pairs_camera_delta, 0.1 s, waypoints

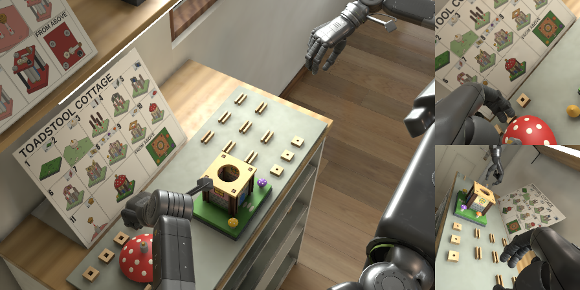R 275 -209 1460, -26 75 61, -80 18 -57, 32, tips 15 24 124, 24 71 125, 7 70 125, -10 41 66, -22 39 59. L -146 181 1205, -1 66 75, 65 57 -49, 33, tips 15 -23 124, 23 -71 125, 6 -71 125, -10 -40 66, -21 -39 59. Base. Camera 2014, 0 -65 -76

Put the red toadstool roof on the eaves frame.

R: position x=+0 y=+0 z=+0 rotation rx=+0.0 ry=+0.0 rz=+0.0 grip=+1 thumb thumb_x=+0 thumb_y=+0 thumb_z=+0 index index_x=+0 index_y=+0 index_z=+0 middle middle_x=+0 middle_y=+0 middle_z=+0 ring ring_x=+0 ring_y=+0 ring_z=+0 little little_x=+1 little_y=+0 little_z=-1 | L: position x=-20 y=+22 z=-1 rotation rx=+0.6 ry=+2.4 rz=+1.6 thumb thumb_x=+0 thumb_y=+0 thumb_z=+0 index index_x=+0 index_y=+0 index_z=+0 middle middle_x=+0 middle_y=+0 middle_z=+0 ring ring_x=+0 ring_y=+0 ring_z=+0 little little_x=+0 little_y=+0 little_z=+0 | base forward=-1 left=+0 turn_left=+0.0
